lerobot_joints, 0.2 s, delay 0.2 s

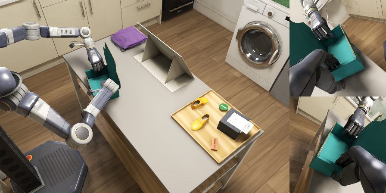R joints 50 57 -88 80 90 -56 -53, 503 -114 51, 3 10 -99, 30 95 10, 8, tips 15 32 125, 21 55 126, 4 56 126, -13 57 122, -28 59 109. L joints 28 66 -84 48 113 -72 -89, 552 103 50, -1 -10 -100, 14 99 -10, 38, tips 15 -18 125, 21 -72 126, 4 -70 126, -13 -72 121, -27 -73 109. Torso joints 602. Base. Camera 142 -994 1111, 38 53 -76, 81 -59 0
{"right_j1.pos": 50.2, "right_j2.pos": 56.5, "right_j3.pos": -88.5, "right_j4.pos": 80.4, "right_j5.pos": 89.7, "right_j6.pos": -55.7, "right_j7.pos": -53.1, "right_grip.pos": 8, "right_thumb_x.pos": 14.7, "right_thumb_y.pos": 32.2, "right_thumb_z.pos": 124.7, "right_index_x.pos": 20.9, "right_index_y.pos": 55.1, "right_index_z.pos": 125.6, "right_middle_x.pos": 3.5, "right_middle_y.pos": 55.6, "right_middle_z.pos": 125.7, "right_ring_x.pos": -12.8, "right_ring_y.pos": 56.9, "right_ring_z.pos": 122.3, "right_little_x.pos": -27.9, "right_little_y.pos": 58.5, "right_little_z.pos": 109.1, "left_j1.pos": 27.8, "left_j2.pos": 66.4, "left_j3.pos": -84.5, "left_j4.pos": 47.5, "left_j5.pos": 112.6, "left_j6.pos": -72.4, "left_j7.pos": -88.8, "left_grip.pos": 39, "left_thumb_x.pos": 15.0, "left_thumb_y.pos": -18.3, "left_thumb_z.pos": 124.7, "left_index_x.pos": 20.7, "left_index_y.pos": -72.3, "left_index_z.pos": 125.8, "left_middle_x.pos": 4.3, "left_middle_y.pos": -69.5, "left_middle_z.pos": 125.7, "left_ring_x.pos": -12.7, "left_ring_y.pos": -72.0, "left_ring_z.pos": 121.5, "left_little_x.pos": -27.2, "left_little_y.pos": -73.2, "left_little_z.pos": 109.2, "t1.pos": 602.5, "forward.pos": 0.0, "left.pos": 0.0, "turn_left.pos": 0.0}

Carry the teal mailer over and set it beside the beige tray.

{"right_j1.pos": 50.2, "right_j2.pos": 56.5, "right_j3.pos": -88.5, "right_j4.pos": 80.4, "right_j5.pos": 89.6, "right_j6.pos": -55.7, "right_j7.pos": -53.1, "right_grip.pos": 0, "right_thumb_x.pos": 16.9, "right_thumb_y.pos": 53.4, "right_thumb_z.pos": 117.8, "right_index_x.pos": 20.0, "right_index_y.pos": 45.4, "right_index_z.pos": 122.0, "right_middle_x.pos": 4.3, "right_middle_y.pos": 49.6, "right_middle_z.pos": 123.4, "right_ring_x.pos": -12.7, "right_ring_y.pos": 54.9, "right_ring_z.pos": 121.3, "right_little_x.pos": -27.1, "right_little_y.pos": 56.7, "right_little_z.pos": 109.3, "left_j1.pos": 27.8, "left_j2.pos": 66.4, "left_j3.pos": -84.5, "left_j4.pos": 47.5, "left_j5.pos": 112.6, "left_j6.pos": -72.4, "left_j7.pos": -88.8, "left_grip.pos": 21, "left_thumb_x.pos": 15.1, "left_thumb_y.pos": -27.3, "left_thumb_z.pos": 124.7, "left_index_x.pos": 20.7, "left_index_y.pos": -60.8, "left_index_z.pos": 125.9, "left_middle_x.pos": 4.3, "left_middle_y.pos": -59.9, "left_middle_z.pos": 125.7, "left_ring_x.pos": -12.7, "left_ring_y.pos": -63.9, "left_ring_z.pos": 121.5, "left_little_x.pos": -27.2, "left_little_y.pos": -65.1, "left_little_z.pos": 109.2, "t1.pos": 602.5, "forward.pos": 0.0, "left.pos": 0.0, "turn_left.pos": 0.0}
